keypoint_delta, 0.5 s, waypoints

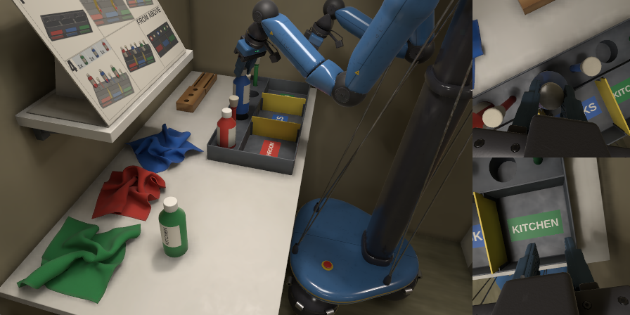R 276 537 1313, -36 93 9, 25 0 97, 36. L 35 487 1098, -25 92 31, 78 0 62, 30. Base. Camera 704, 2 62 79, 100 -3 0

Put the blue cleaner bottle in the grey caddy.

R500500500 L498517501476500481523501518 B500500500
